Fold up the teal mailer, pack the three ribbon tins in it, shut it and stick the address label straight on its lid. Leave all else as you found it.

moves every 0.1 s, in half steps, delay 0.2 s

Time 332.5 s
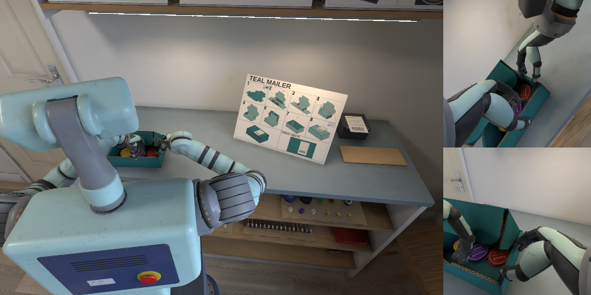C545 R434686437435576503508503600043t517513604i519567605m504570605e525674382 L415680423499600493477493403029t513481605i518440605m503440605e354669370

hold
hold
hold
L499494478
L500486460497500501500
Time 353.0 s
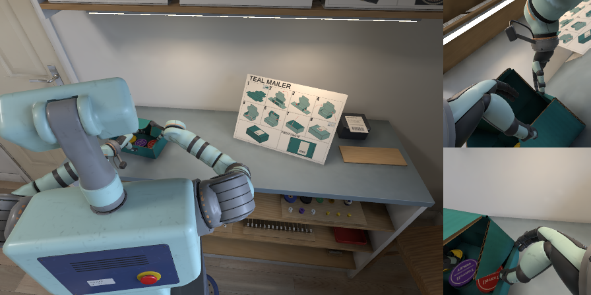C545 R431686459435574519533505594050t514508604i518571605m503570605e512672388 L411680444528577557466563431065t513500605i518422605m503422605e334665356

Rt491501500 L514498537474506514500
Rt491501499 L514506533474504514500
L513520524474502514500
L511530517473500516500
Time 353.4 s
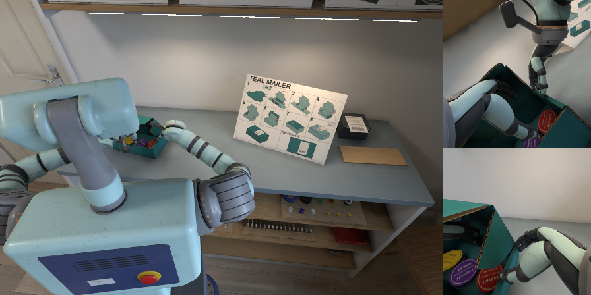C545 R431686459435574519533505594050t514508605i518571605m503570605e512672388 L414680453520591537457542420065t513500605i518422605m503422605e338647374

Rm500501500 L512534513472500517500
Rt490501499 L516538514470498517500
L519546518468496516500
L516544514474498514500
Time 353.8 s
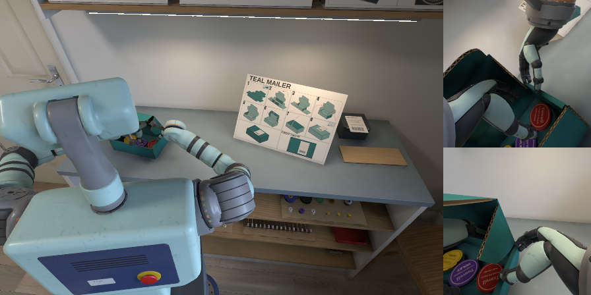C545 R431686459435574519533505594050t514508604i518571605m503571605e512672388 L416688456509598517453519414065t513500605i518422605m503422605e346640383

Ri498499501 L511534506486500508500
Rm501501501 L504526500494500504500
Rt490502499 L503524499497500503500
L502518501
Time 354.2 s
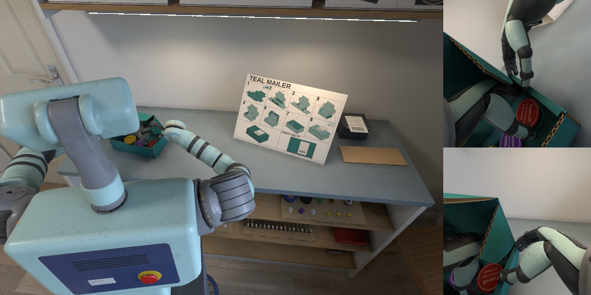C545 R431686459435573519533505594050t513508604i517571605m503571605e512672388 L419697458501600501454502411065t513500605i518422605m503422605e355641387

R498512499499498497500t490501499
Rt489501499
hold
Ri499500499
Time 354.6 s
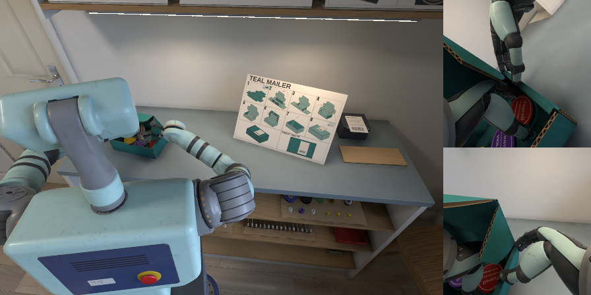C545 R431686459435574520533504594050t513508604i517571606m503571605e512672388 L419700458500600500454500411065t513500605i518422605m503422605e356642387

Rm501500500 Lt500495500i500506500m500505500
hold
Li500506500m500505500
Lt500496500i500506500m500505500
Rt488502499 Lt500496500i500506500m500505500
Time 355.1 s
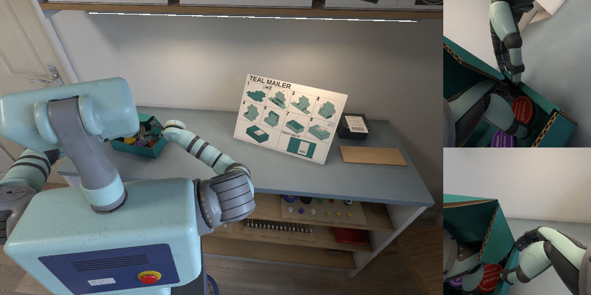C545 R431686459435574519533505594050t513508604i517571605m503571605e512672388 L419700458500600500454501411057t513496605i518427605m503426605e356642387

Ri499499500 Lt500501500i500501500m500505500
Lt500499500i500501500m501500500
Lt500492500i500504500m500501500
Lt500484500i500509500m500502500
Ri499499501 Lt501481499i500511499m500505499
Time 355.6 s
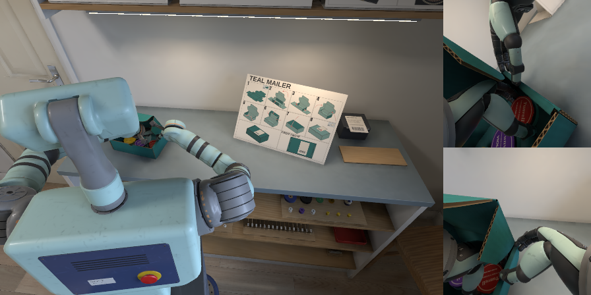C545 R431686459435574519533505594050t513508605i517571605m503571605e512672388 L419700458500600500454501411055t513497604i518429605m504429605e356642387

Rt487502499
Li499512499m500507499
Rt487501498 L500500500m500506499
hold
L497500501
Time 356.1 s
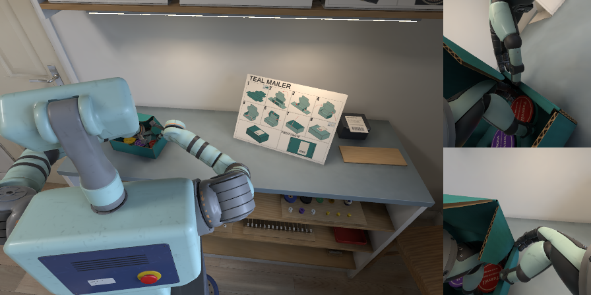C545 R431686459435574519533505594050t513508605i517571606m504571605e512672388 L419700458500600500454501411052t513494605i518430605m503429605e356642387

L492500505497498501500
Ri500499499 L488500508
Rm501499500 L490500509
L491500507
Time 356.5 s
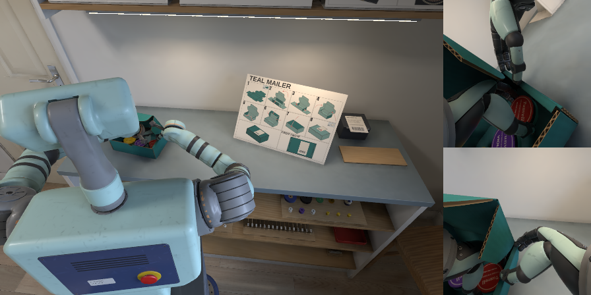C545 R431686459435574519533505594050t513508604i517571606m504571605e511672388 L418700458500600500454500411052t513494605i518430605m503430605e356642387

hold
L497500501
hold
hold
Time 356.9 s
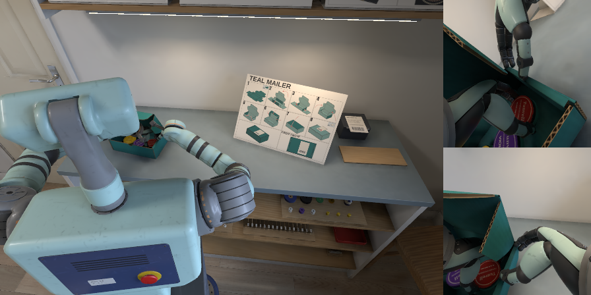C545 R431686459435574519533505594050t513508604i518570605m504571605e512672388 L416700460500600499454499411052t513494605i518430605m503430605e356642387

Lt500491500i500506500m500503500
Rt487501499 Lt499500500i500501500m500501500
Ri499500501m500499501 Lt500501500i500499500m500499500
Rt486501499 Lt500501500i500498500m500498500
Lt500502500i500498500m500497500
Rm500499500 Lt500502500i500497500m500497500
Rt486501498 Lt500505500i500494500m500494500
Lt500503500
Ri500501500 Lt499501500
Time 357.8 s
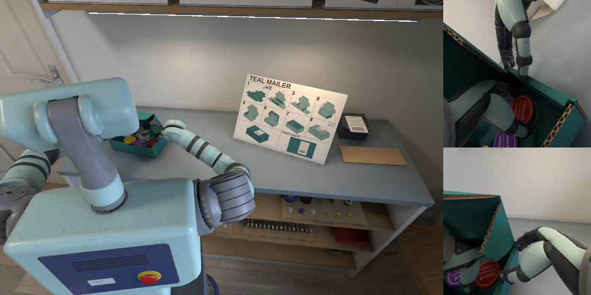C545 R431686459435574519533505594050t513508605i517570606m503571606e512672388 L416701460500600499454499411060t513498605i518425605m503425605e356642387

Rt487501498
Ri500501499m500499499 L501496498
Rt487500498 L499492497
L498480495503500499500
Ri500501500 L498464493505500498500
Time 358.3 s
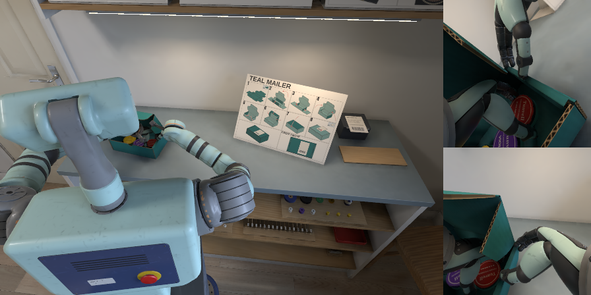C545 R431686459435574519533505594050t513508604i518570606m503571606e512672388 L416700460500600499454499411065t513499605i518422605m503422605e356642387

L496450488513502494500e467480490
L492446482522504487500
Rt488500499 L489450479528502483500
L490456481530500483500
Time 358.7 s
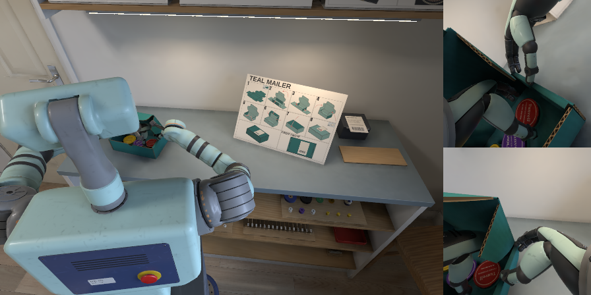C545 R431686459435574518533506594050t513508604i518570605m503570605e512672388 L416692458503600507454508412065t513499605i518422605m503422605e348639384

Rt488500499m500501501 L494460483527500484500
L495464483527502484500
L493472478526500486500
L490486469522498487500
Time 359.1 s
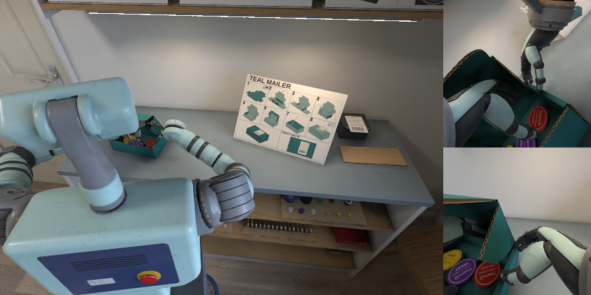C545 R431686459435574518533506594050t513508604i518571605m503570605e512672388 L414682454515595528455532416065t513499605i518422605m503422605e338643376

L488494464519496488500
L487498461519494490500
L484498450516492491500
Rt489499499 L486498429511490493500
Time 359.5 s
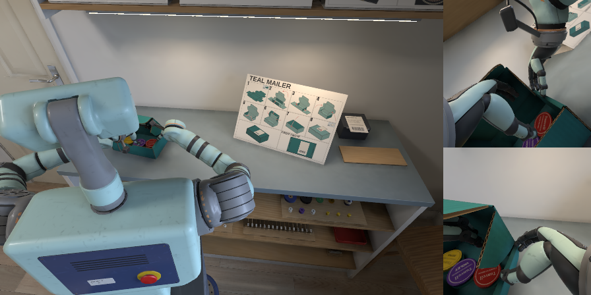C545 R431686459435574518533506594050t513508604i518571605m503570605e512672388 L412679448523587544461550423065t513499605i518422605m503422605e333654365

Ri499500501m501501500 L485496413508488496500e478538432
L483490406503486499500
Rm501502500 L486490427500488500500
L493496466
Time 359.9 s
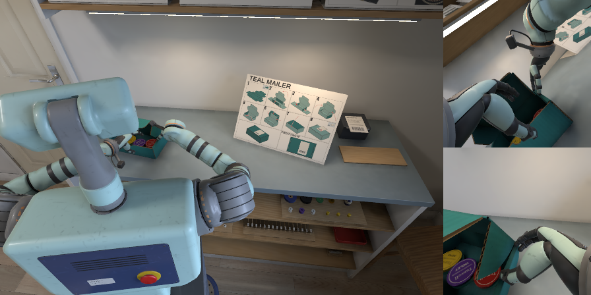C545 R431686459435574518533506594050t513508604i518571605m503570605e512672388 L410678434523582552468557424065t513499605i518422605m503422605e330661354

hold
Rt489498500
Ri499500499
Rt489498499
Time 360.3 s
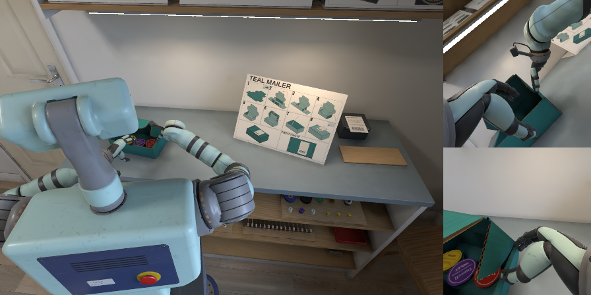C545 R431686459435574519533505594050t513509604i518571606m504571605e511672388 L408676424520582554472557423065t513499605i518422605m503422605e328663347

L500496500497500501500t500499500i500503500m500503500
Rm500499500 L499488504490502505500t500493500i500509500m500508500
Rt490498499 L495480507482506508500t500490500i500512500m500512500
Rm499499500 L495476509477508511500t500490500i500512500m500512500
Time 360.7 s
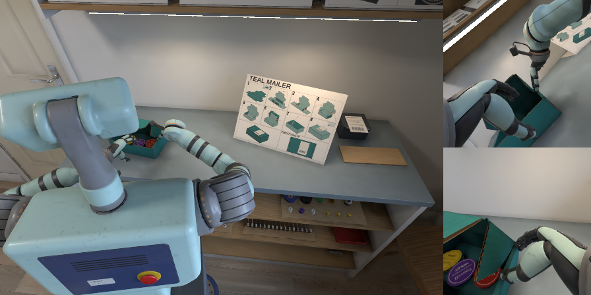C545 R431686459435574518533505594050t513508605i518571605m504572605e512672388 L408676425520583552471555422063t513499605i518423605m503423605e327661349

Rt490498499 L495476507476506513500t500490500i500511500m500511500
L495476507476506513500t500491500i500505500m500505500
L495474509477508511500t500499500i500501500m501500500
L495474509477508511500t500497499i500504499m500502499
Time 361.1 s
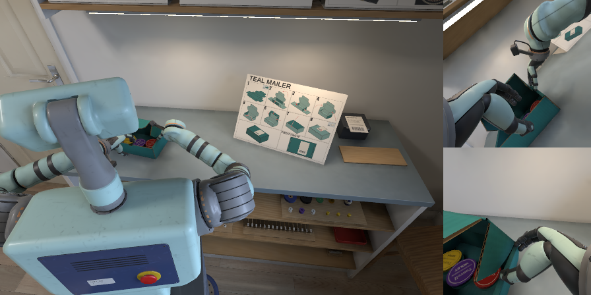C545 R431686459435574518533505594050t513508605i518570605m503571605e512672388 L406672426515592536463539416038t513487605i518437605m503437605e325648358

L495476507475506510500t500499500i500502500m500502500
L497476509475506510500t500497500m500501500
Rt491497499 L498478512476506513500t501491499i500504500m500502500
L501482513476504513500t500499500i500501500m501500500
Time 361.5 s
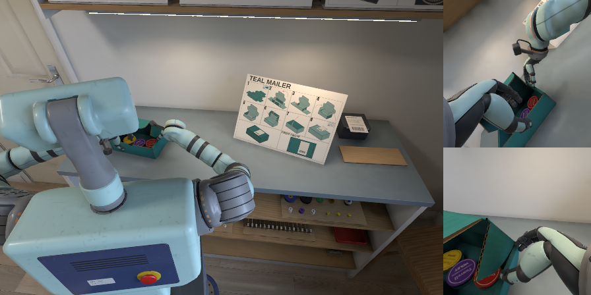C545 R431686459435574518533505594050t513508605i518570605m503571605e512672388 L405667427509598518457520412032t513484605i518440605m503439605e326636365

Ri500501501 L503482516476502513500t500499500i500499500m500501500
L504484518476502513500
L508488520479500511500
Ri499501500 L508496518486500508500
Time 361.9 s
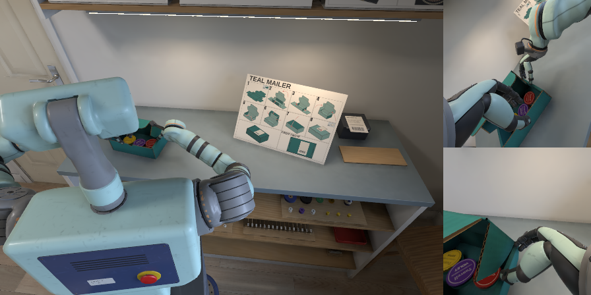C545 R431686459435574519533505594050t514508605i518570605m503571605e512672388 L404664430500600500453500412028t513481605i518441605m504439605e331628373

L506508517
L504520512
L502528507
Ri499501500 L503532510503500499500
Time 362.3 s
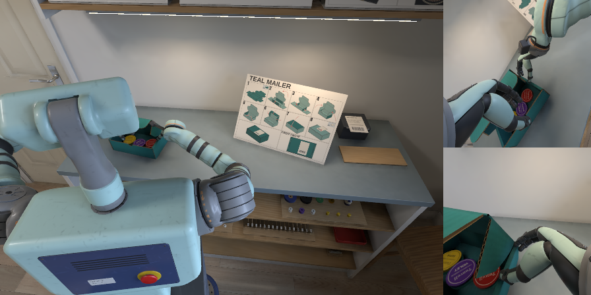C545 R431686459435574519533505594050t514508605i518570606m503571605e512672388 L406665434495600491453490412029t513481605i518440605m503441605e335628377

L504536512505500498500
L503536514m500498501
Rt491497499 L505534517
L506528517
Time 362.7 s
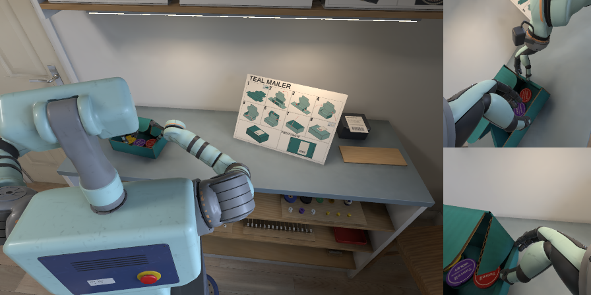C545 R431686459435574519533505594050t514508605i518570606m503571605e512672388 L406671435496600493453492412029t513481605i518440605m503441605e335632377

L506524517
L506516517m500498500
Ri498501499 L504510512
L504504508
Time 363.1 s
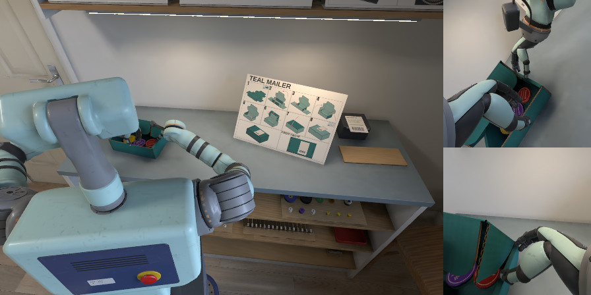C545 R431686459435574519533505594050t514508604i518571606m503571605e512672388 L407678440497600494453493412029t513481605i518440605m504440606e339637378

Lm499498500
Lm499497500
L500500500
L499498497t500503500i500498500m500495500
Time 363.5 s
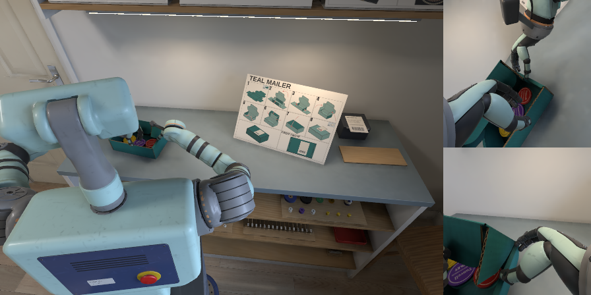C545 R431686459435574518533505594050t513508604i517571605m503571605e512672388 L408679441497600494453493412029t513481605i518440605m503440605e339637379

L494482481t500507500i500493500m500490500
Ri499500501 L488466464497498501500m500490500
L487454459m500491499
L490446464500500500500
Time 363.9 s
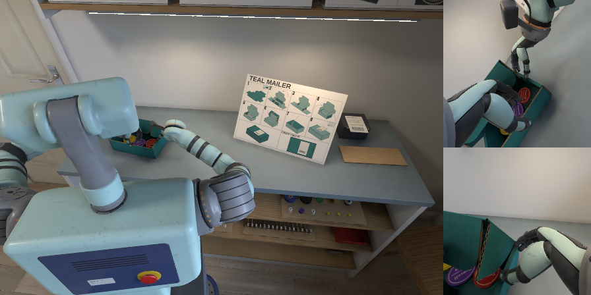C545 R431686460435574518532505594051t513508604i517571605m503571605e512672388 L406676437496600494454493412040t513486605i518435605m503433605e336635377

L492436469507500494500
L495428479514500490500m500499500
L506440502521498489500m500503501
Ri500501500 L520460527524496487500m500505501
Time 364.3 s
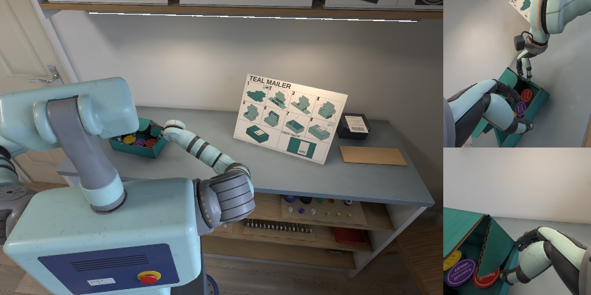C545 R431686459435574519533504594051t513508604i517570606m503571605e512672388 L405663431500600500454500411045t513488605i518433605m503428604e330628373

L534478547524494487500
L542488560526492488500
L544492565526492486500
Ri499501500 L542494560524492487500
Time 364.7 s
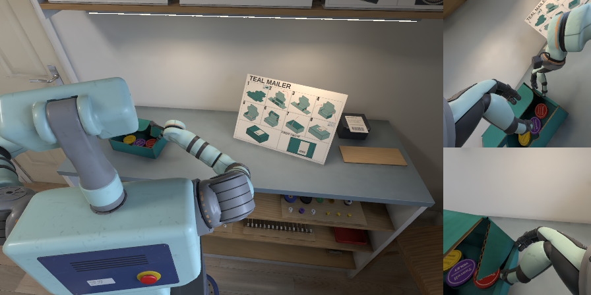C545 R431686459435574519533505594050t514508604i518570605m503571605e512672388 L411657441508598519459521411043t513488605i518433605m503432605e334632376

L525496535515494493500
hold
L500498500
hold
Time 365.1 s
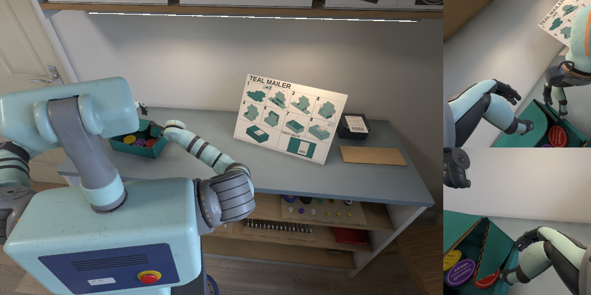C545 R431686459435574519533505594051t514508604i518570605m503571605e512672388 L417656449513595530463533413043t513488605i518433605m503432605e340637379

L500500500503500499500
L499512502512500496500
L498524499521500491500
L495526490523500489500
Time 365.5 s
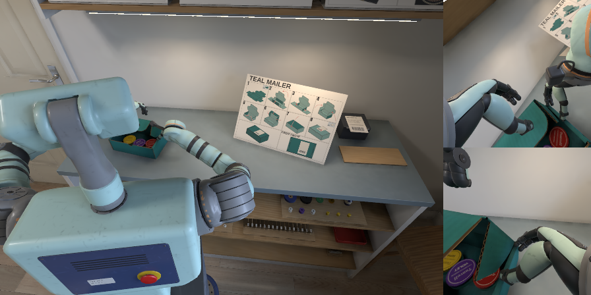C545 R431686459435574519533505594051t514508604i518570605m503571605e512672388 L417657450514593534464537414043t513488605i518433605m503432605e339639378

L494526483525500490500
L492530480528498489500
Ri499502500 L494536481530498488500
Rt491498500 L495538483531500486500
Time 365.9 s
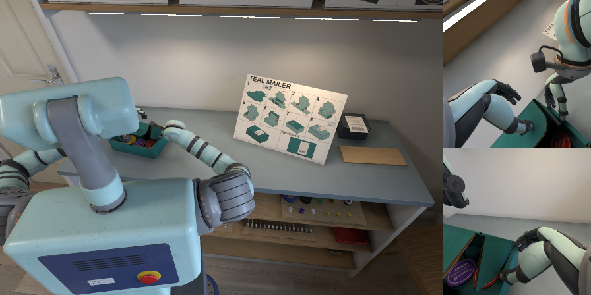C545 R431686459435574519533505594051t514508604i518570605m503571605e512672388 L416662448520585549467553422043t513488605i518433605m503433605e337648372

L496536488529500485500
L498530493528500487500
R500512500 L500524500525500490500
Ri499501500 L500518504517500494500
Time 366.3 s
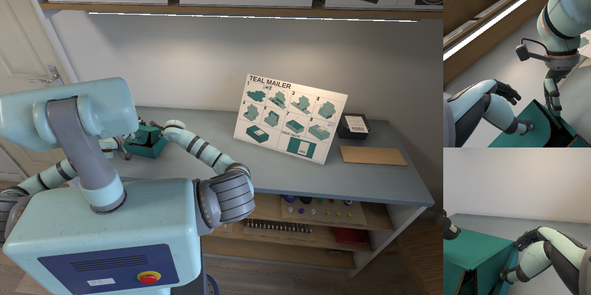C545 R431686459435574519533505594050t514509605i518571605m503571605e512672388 L415669445528570566474571435044t513489605i518433605m503433605e337665359

L502514507
Rt491497499 L504512512492500504500
L507508515480500508500
L506510517472500511500
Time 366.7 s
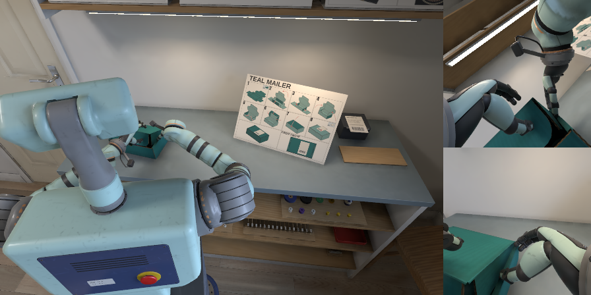C545 R431686459435574518533505594050t514508605i518571605m503571605e512672388 L415673446530564571475577441044t513489605i518433605m503433605e341673354

Rt491497499 L507514515469500514500
L506514513469500514500e491440552
Ri499501500 L505512510472500513500t500497500
L502506507482500508500
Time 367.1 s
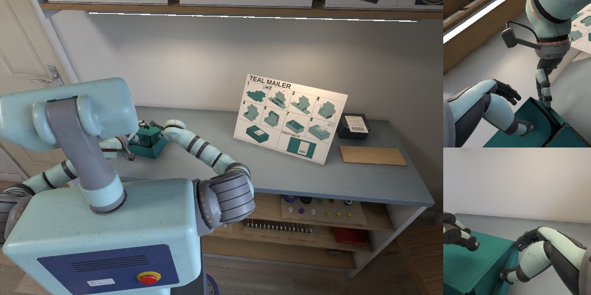C545 R431686459435574519533505594050t514508605i518571605m503571605e512672388 L416676448523580555469560426046t513491605i518433605m503433605e339662364

Lt500496500
Rt491497499 Lt500495499
hold
L501502503497500501500t499495499
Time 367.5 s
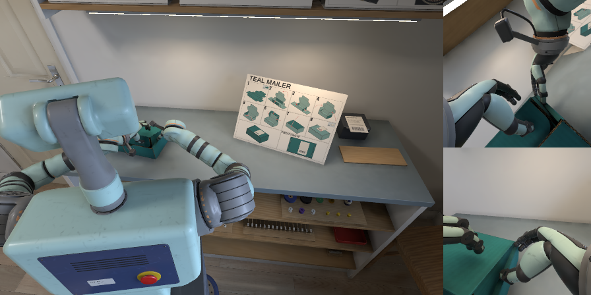C545 R431686459435574519533505594050t514508605i518571605m503571605e512672388 L416677448520585549467553422046t513491604i518433605m503433605e339658368

L501504503492500504500t499495500
L503506503486500508500
Ri498501500 L503508503482502508500
L502510501483502506500t500495500
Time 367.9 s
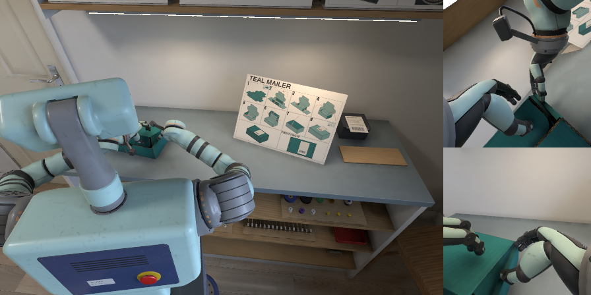C545 R431686459435574519533505594050t514508605i518571605m503571605e512672388 L416678448518588544466547419044t513489604i518433605m503433605e339655370

L501512498492500504500
L500514496500500500500
L498512495495502502500t500496500
Ri499501500 L495506496485502507500
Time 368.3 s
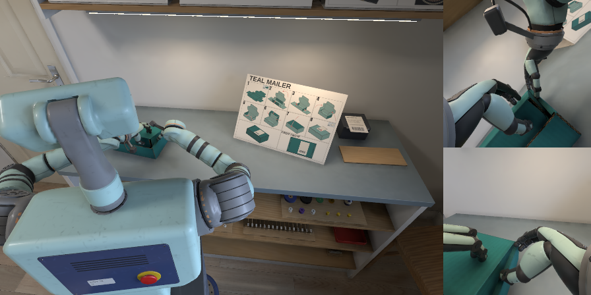C545 R431686459435574519533505594051t514508605i518571605m503571605e512672388 L416681448516591537464541416043t512488604i518433605m503433605e339653372

L495502496479502509500t500498501
L495504496479502509500
Rt491497499 L495508496482506508500
L496514494486508508500t500501500m500503500
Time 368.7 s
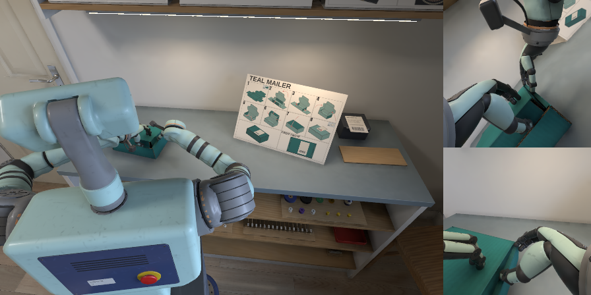C545 R431686459435574519533505594051t514508604i518570605m503571605e512672388 L415683446511596525461528412042t513486605i518432605m503431606e339648374

L496514494490506505500t500502499
L496514492493504502500t500503499
L500514496495504502500m500503499
L501514498
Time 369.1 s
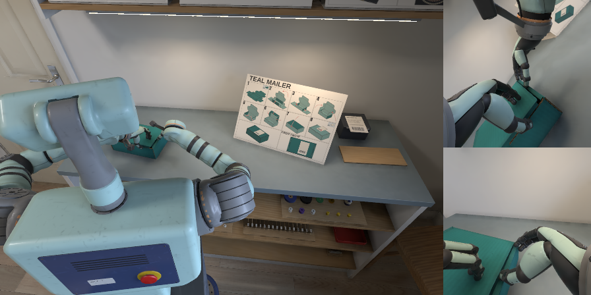C545 R431686460435574519533505594051t514507604i518570605m503571605e512672388 L414686445509598518456520412042t513487605i518432605m503432606e339646375

L500508500497500501500m501503499
Rt491498499
hold
hold
R514478490496498488500t497505500i500495500m500495500 L482466498497506501500t500496500i500505500m500505501
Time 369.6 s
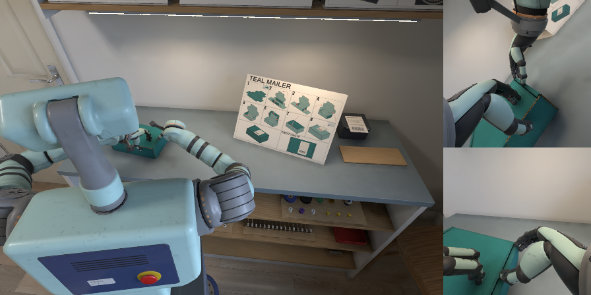C545 R431686459435574519533505594051t514508604i518571605m503571605e512672388 L414687445508598516455518412044t513488604i518432605m504433604e339646375

R530448481490496475500t498506500e511470523 L459430496497512503500m500504501
R539440476490496469500t503506501m500495500 L434436495496524505500t500498500i500501500m500499500
R549452471490496464500t503505500i500495500m500495500 L413460493493534506500t500493500i499504500m500501500
R567470467492492465500t502500500i500499500m500499500 L404474494493536506500t500500501i500501500
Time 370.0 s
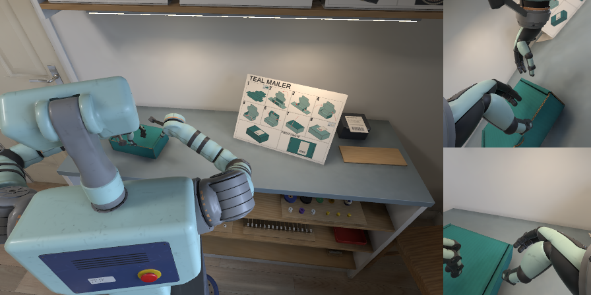C545 R436680457444582515532505595043t510511604i517567605m503567605e513670390 L408679444507599514449516415037t513486604i518436605m504436605e335640374

R589482471492490469500t501506499i500495499m500498499 L403480496493536506500t500494500i500505500m500504500
R603492474494488475500t500501500i500498500m500499500 L404482499493538506500t500501500i501500500m500501500
R610496474496486477500t500503500i500498500 L406482500495538507500i500499500
R610498472497486480500t501509499i500494500m500496500e588482470 L405482497495538507500i500498500
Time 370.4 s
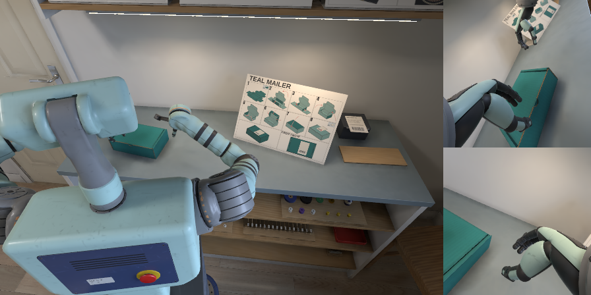C545 R455675451466594507526502597034t513516604i518562605m503564605e524665391 L384674443505600506425508434031t513482605i518439605m504438605e324629365

R608498472497486480500t500500501i500501500m500499500 L403482496493538506500
R608498472497486480500t500499500 L403484496493538506500
R608498472497486480500 L412486495495534507500
R608498472497486480500i500501500 L446488497498522506500
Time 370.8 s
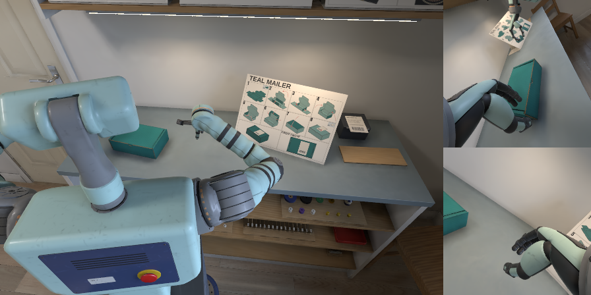C545 R479675445480598503516500599031t513518605i518561605m503562605e543661383 L363671442502600501409502458034t513484604i518437605m504437605e323628364

R608498472496488482500t500499500
R608500472498488482500 L499496497
R607500471497490484500e559474432
R605498468498496489500e552474428
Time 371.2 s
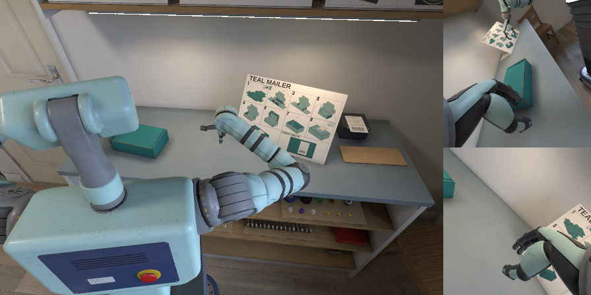C545 R503675440494600501506500600034t513516604i518563605m503562605e560654370 L356670442500600500406500467034t513484604i518437605m504437605e324627365

R605498464498502493500e547472424
R606498462500504496500e544472416
R604498461499506497500e532480418
R604498461501508498500
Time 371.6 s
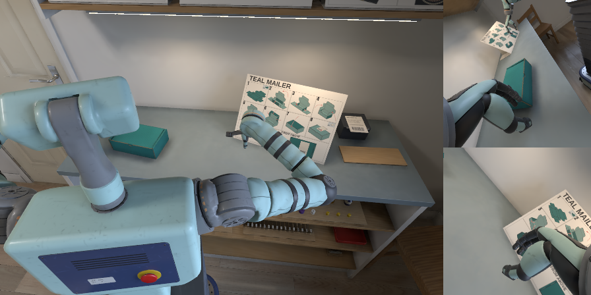C545 R524675434499600500505500600034t513516604i518562605m503562605e569650357 L356670442499600500406500467034t513484604i518437605m504437605e324627365

R604498461504508500500
R595496462516504497500e499526410 L499498497
R587494462527504497500e481554406
R575492464534504495500
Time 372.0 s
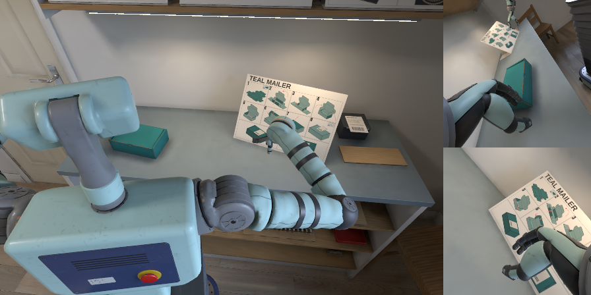C545 R549675426500600506509494599034t513516604i518562605m503562605e574649333 L356670442499600500406500467034t513484604i518437605m504437605e324627365

R561492467538502495500
R553494471539500493500
R548494473536500494500
R530496483522502498500
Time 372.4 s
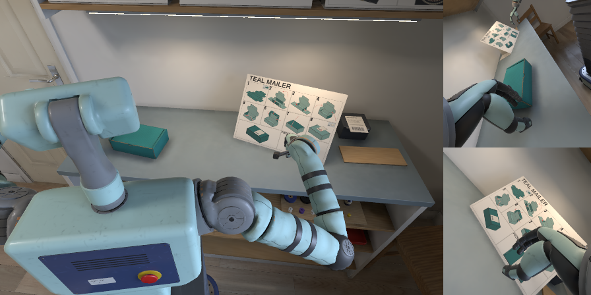C545 R564673420503595533509467594034t513516604i518562605m503562605e567662314 L356670442499600500406500467034t513484604i518437605m504437605e324627365

hold
R500500500
hold
hold
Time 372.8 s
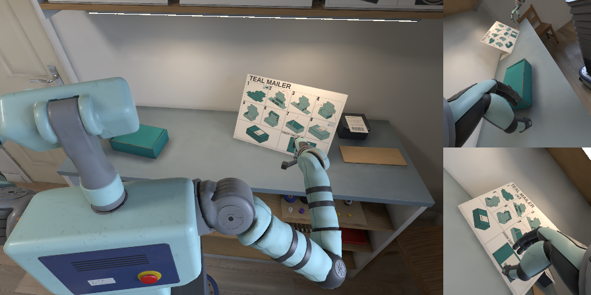C545 R568673418504591541509458590034t513516604i518562605m503562605e563665309 L356670442499600500406499467034t513484604i518437605m504437605e324627365

hold
L500496496
R497498497 L500496496
L500498496
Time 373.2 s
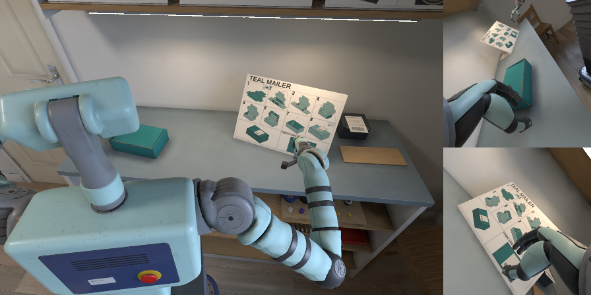C545 R568673418504591541510458590034t513516604i518562605m503562605e563665309 L356670442499600500406499467034t513484604i518437605m504437605e324627365

hold
hold
L499496497
B500497500
B498488500
